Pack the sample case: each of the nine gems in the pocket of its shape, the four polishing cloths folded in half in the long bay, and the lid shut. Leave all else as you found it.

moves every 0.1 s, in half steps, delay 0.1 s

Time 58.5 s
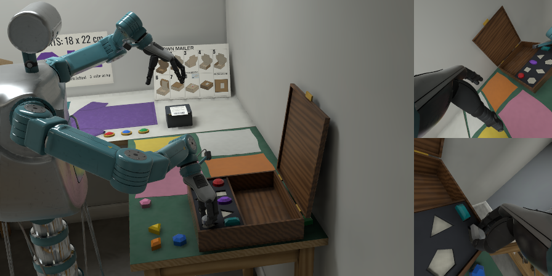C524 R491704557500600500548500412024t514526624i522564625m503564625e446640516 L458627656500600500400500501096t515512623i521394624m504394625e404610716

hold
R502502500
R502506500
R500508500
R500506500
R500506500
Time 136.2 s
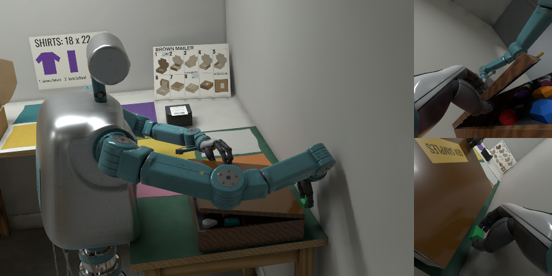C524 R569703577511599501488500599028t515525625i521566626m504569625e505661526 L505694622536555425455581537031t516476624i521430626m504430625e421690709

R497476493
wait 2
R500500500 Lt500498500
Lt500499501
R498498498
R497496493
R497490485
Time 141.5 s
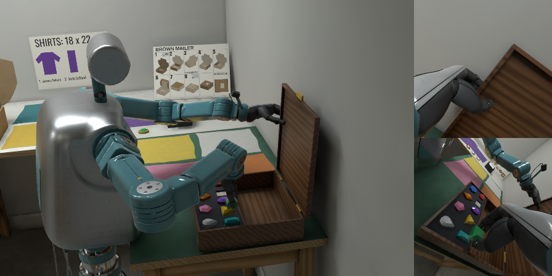C524 R509688557511599500500500600028t515525625i521566626m504569625e464641476 L560659630566520428426501432021t516471624i521435625m504435626e454669689

R490506570 L508502500499496504500
R490510570
R490512572
R489512573
R489512573500500498500
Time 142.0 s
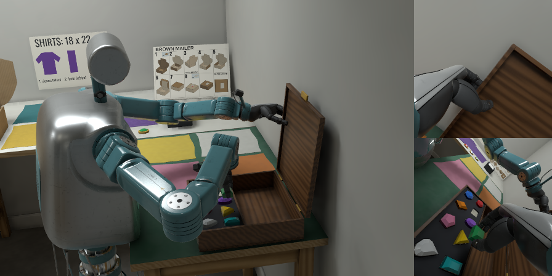C524 R506690575511599500500500600028t515525625i521566626m504569625e479655485 L561659630568522430428499430022t515472624i521435625m504435626e455668688

R489514573
R490514570
R489516565
R492518554
R494522542
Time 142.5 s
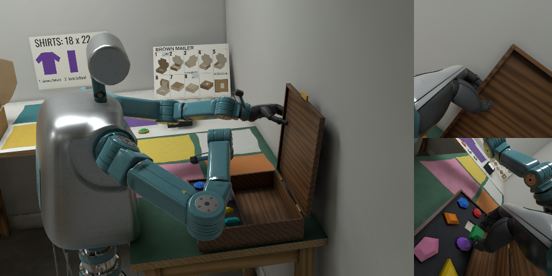C524 R504694594511599500501500600028t515525625i521566626m504569625e492665501 L561659630568522430428499430022t515472624i521435625m504435626e455668688

R497524530e511512525
R497526520
R499524514
R497524512
R500518510
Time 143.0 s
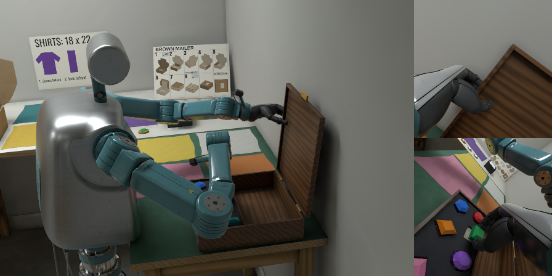C524 R503700602511599500501500600028t515525625i521566626m504569625e494670508 L561659630568522430428499430022t515472624i521435625m504435626e455668688

R500510508
R499506504
hold
hold
hold
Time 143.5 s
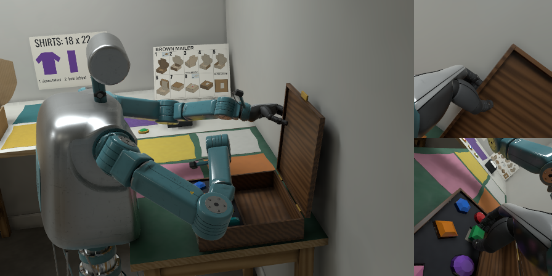C524 R503703603511599501500499600028t515525625i521566626m504569625e494671509 L561659630568522430428499431022t515472624i521435625m504435626e455668688

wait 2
R500502500
R500506500
R500508500
R500510500
R500508498
R500506498
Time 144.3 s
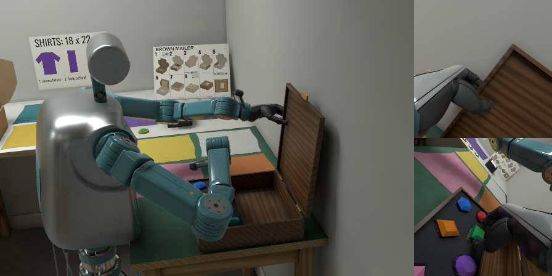C524 R503705603511599500500499600028t515525625i521566626m504569625e494672509 L561659630568522430428499431022t515472624i521435625m504435626e455668688

R500504500
R500504502
hold
hold
hold
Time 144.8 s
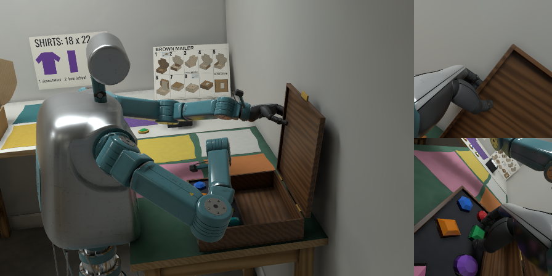C524 R503706603511599500500499600028t515525625i521566626m504569625e494673509 L561659630568522430428499431022t515472624i521435625m504435626e455668688

hold
R498500498t500512497i499491497m500497499
hold
hold
hold
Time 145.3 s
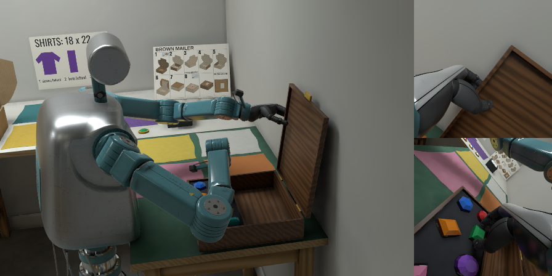C524 R503706603511599501500499600028t514525625i521566625m504569625e494673509 L561659630568522430428499431022t515472624i521435625m504435626e455668688

Rt500506499i500495499m500499500
Rt501500500i500500501m501500500
Rt500499500i500501500m500501500
Rt500498500i500501500m500502500
Rt500498500i500502500m500502500
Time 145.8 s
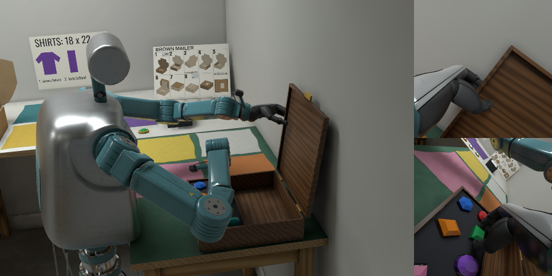C524 R503706603511599501500499600031t514523625i521567626m504570625e494673509 L561659630568522430428499431022t515472624i521435625m504435626e455668688

Rt500497500i500503500m500503500
Ri500504500m500502500
Rm500499500
Ri500503500m500499500
hold
hold
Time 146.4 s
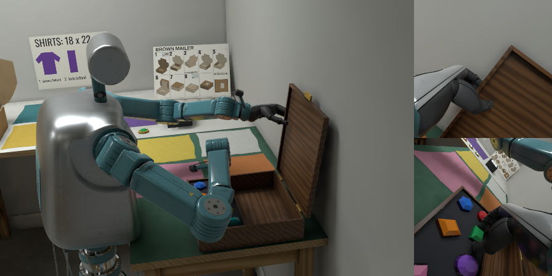C524 R503706603511599501500499600037t514520625i521572626m504572625e494673509 L561659630568522430428499431022t515472624i521435625m504435626e455668688

Li500499500
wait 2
R500498500 L497498497500502500500t500505500i500495500m500494500
R500494500m500501500 L495498495500504500500t500507500i500493500m500492500
R500490500t501501499 L494500499
R500486500 L497500505i500497500
R500482500t501501500i500500499 L497500514
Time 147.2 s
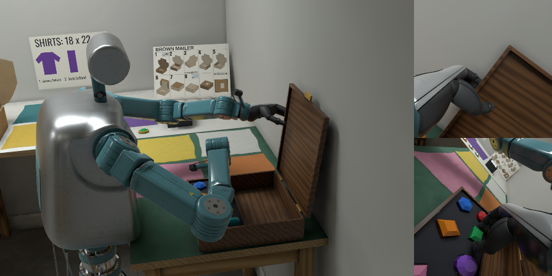C524 R503705603511599501500499600037t514520625i521573626m504573625e494672509 L560659629566522428427499432035t515478624i521428625m504428626e455668688

R500478500 L497500520
R502478502500502500500 L497500522
R501476504500504500500t500497500i500503500m500503500 L494500525
R503476507500506502500t500493500i500506500m500506500 L489500539
R504476509500508502500m500506500 L485500548
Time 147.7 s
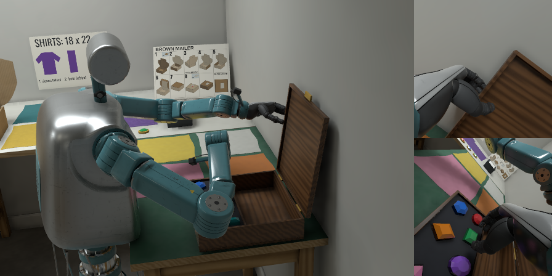C524 R503699604511599500502499600039t515520624i521574625m504574625e496670511 L559659635566522428427499432036t515479624i521427625m504427626e452669694

R506476512500510500500 L485500538502500502500
R506476512500512500500 L487502522503502503500t500502500i500498500m500498500e488488526
R507476514502514500500 L484504517507504504500t500507500i500493500m500494500e485484527
R508480518502516500500 L478508524509504504500i500494500e480484534
R512486521502520502500 L470508532513506505500
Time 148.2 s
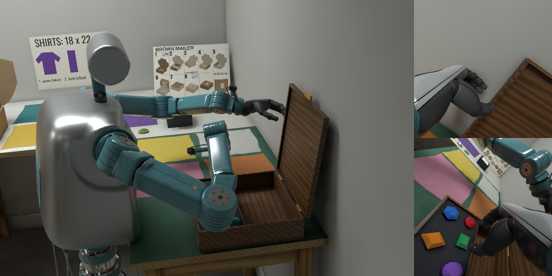C524 R504692607511599500513499599049t515514624i521579625m504579625e499668516 L555659643565526428426499433044t515482624i521423625m504424626e447666701

R513492524502522502500 L467512536515506507500
R515498524502524502500 L465512537515506507500
R514502528502526500500 L465512537515508507500
R514502528500526500500 L467514537517508508500
R516500528500526500500 L469516538519508508500
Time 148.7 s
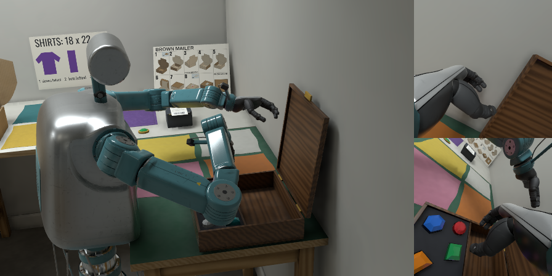C524 R508691613509600499534498594050t515514624i521579625m504579625e502669524 L546663653559539429422503437049t515486624i521421625m504421626e439661712

R516500528502526502500 L471522538522510511500
R516502528502526502500 L473528537525510514500e473460529
R514502528502526500500 L475532537527512515500e478460524
R514502528502526500500 L475534535529512515500e481466518
R516502528502526500500 L477536536529512515500e484470515
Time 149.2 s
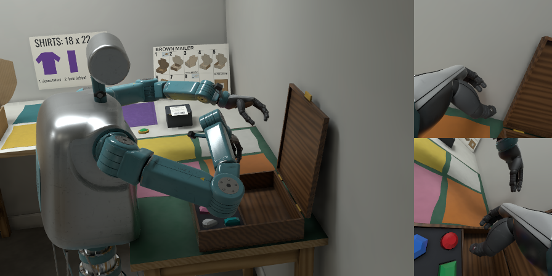C524 R512692620507600498553498585050t515514624i521579625m504579625e503670532 L539670662549557434417507445049t515486624i521421625m504421626e434654718

R517500526502526500500 L477536536530512513500
R517500526502526502500 L477536536529514515500
R516500528502526502500 L478536534529514515500
R514502528502526500500 L478536534529512515500
R514502528502526500500 L477538536529512515500
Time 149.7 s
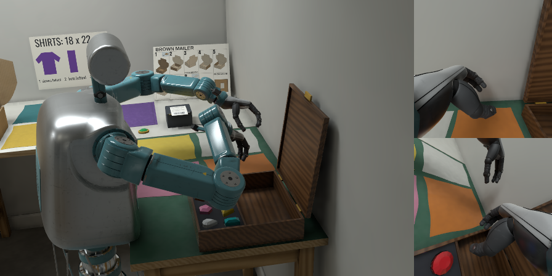C524 R516692627504600498572498570050t515514624i521579625m504579625e504671543 L533680672533578447410510457049t515486624i521421625m504421626e430648721

R516502528502526500500 L477538536531512515500
R516502528502528502500 L478538534532512513500
R517502526502528502500 L476538533529512515500
R514500528502526500500 L476538533529512515500
R515504526500524500500e495490538 L480538532528512513500e500488500
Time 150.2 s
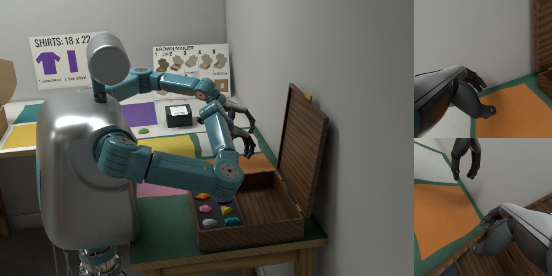C524 R520692635502600499588499548050t515514624i521579625m504579625e503670556 L525692683516594471405507471049t515486624i521421625m504421626e428645722

R513508524500522500500e496490534 L483538529524510512500
R512512521502520500500e496492528 L484540523520508511500
R512518519502518500500e497494522 L488544518517508508500
R511522517502516500500e498492518 L493544513515506507500
R509526514502516500500e496496516 L495544511511504507500
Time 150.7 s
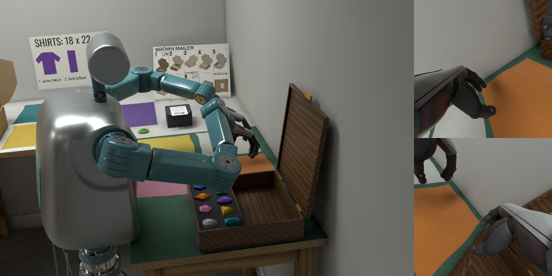C524 R523695640501600499595499532050t515514624i521579625m504579625e503668563 L521701689506599488402504480049t515486624i521421625m504421626e428645722

R509526512502514502500 L498544510511504505500
R509528512500514502500 L496544509509504504500
R509528512500512500500 L496536507507504504500
R508528512502512500500 L499528506505502503500
R505532507502508500500 L500522502506502501500
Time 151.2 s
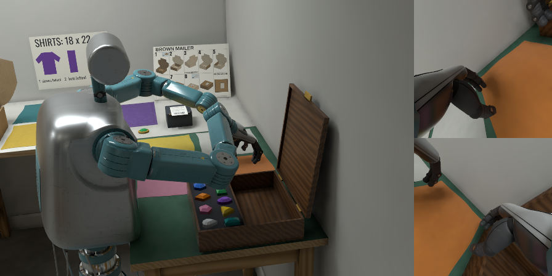C524 R526702644500600499598500519050t515514624i521579625m504579625e501669567 L520712692501600496401501484049t515486624i521421625m504421626e430648721

R503536505500504500500 L500520502
R502538502 L500518502502502500500
R502538502 L500516502
R502536500 L500514502502500500500
R502530500 L500512502
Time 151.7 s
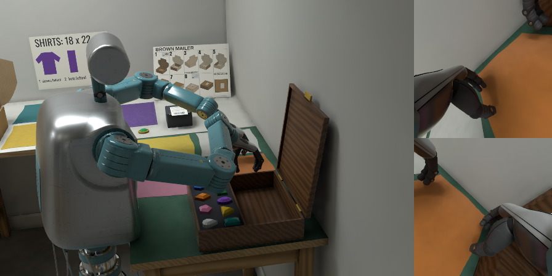C524 R527712645500600500599500515050t515514624i521579625m504579625e498674568 L520718693500600500401500485049t515486624i521421625m504421626e431651720

R500522500 L498512502
R500516500 L498510502
R500518500
R500522500
R500520500
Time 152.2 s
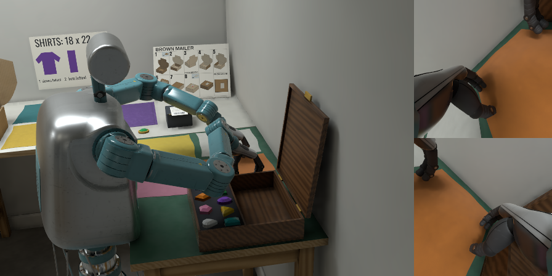C524 R527717645500600500599500515050t515514624i521579625m504579625e498676568 L519720694500600500401500485049t515486624i521421625m504421626e431652720

R500512500
hold
hold
hold
R500504500 L502504500
R500508500 L500508500
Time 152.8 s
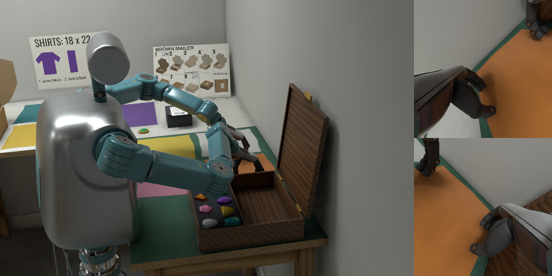C524 R527720645500600500599500515050t515514624i521579625m504579625e497678568 L519720694500600500401500485049t515486624i521421625m504421626e431652720

R500510500 L500510500
R500508500 L500508500
hold
hold
hold
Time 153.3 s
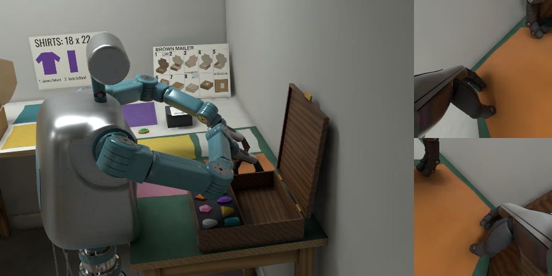C524 R527722645500600500599500515050t515514624i521579625m504579625e497678568 L519722694500600500401500485049t515486624i521421625m504421626e431653720

R500502500 L500504500
R500504500
Lm500499500
hold
L500504500
hold
Lm501499500
Rt500503500i500499500 Lt500497500i500502500m500501500
Rt500508499i500496500m500498500 Lt501492500i500505500m500502500
Rt501513499i500493500m500497500 Lt501486498i500509499m500504499
Rt501514498i500492499m500496499 Lt501485498i500509499m500505499
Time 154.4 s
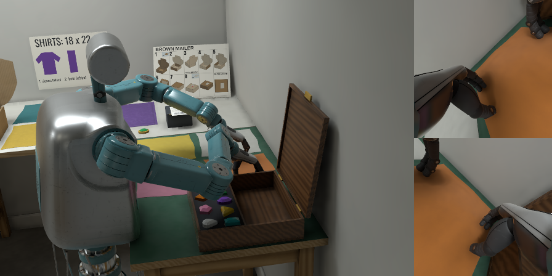C524 R527722645500600500599500515048t515516624i521578625m504579625e496678568 L519722694501600500401501485048t515484624i521422625m504421625e431653720

Rt501516497i500489498m500492499 Lt501483497i500511498m500508499
Rm500492499 Lt501491499
Rt500509498i500493499m500492499 L498502500t500493499i500508499m500506500
Rt499488503i500505502m500498501 Lt500499500
Rt499489503i500504502m500498501 Lt500499500i500503500m500504500
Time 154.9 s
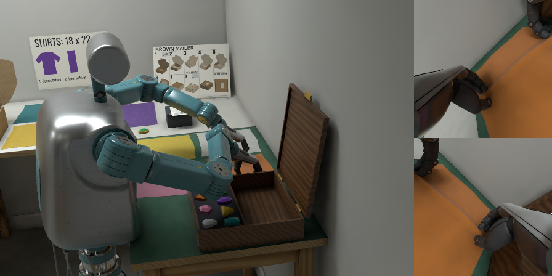C524 R527722645500600500599500515017t516536621i521565623m504571624e496679568 L520722694500600500401500485018t516465622i521435624m504430624e431653720

Lt500501501
Rt500499501i500499501m500497501 Lt500497500i500504500m500504500
Rt500502500i500499500m499500500
Rt501510498i500495499m500497499 Lt500498500
Rt501517495i500490497m500494498 Lt499501500i500501500m500502500
